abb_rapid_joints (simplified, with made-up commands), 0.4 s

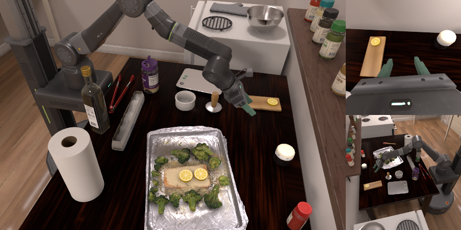R joints 8 59 49 25 33 145, 860 -126 102, 68 13 -72, 18 -98 0, 60. Torso joints 365. Base. Camera 734 -954 786, -16 71 -68, 98 22 0
MoveAbsJ [8.3,59.1,48.8,24.6,32.5,145.1], v10, fine, tool0;
g_MoveTo 59.9;
Set_torso [365.2];
Set_base [0.0,0.0,0.0];

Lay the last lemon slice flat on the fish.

MoveAbsJ [1.2,63.7,40.3,18.7,33.0,154.4], v300, fine, tool0;
Set_base [0.2,-0.1,0.0];
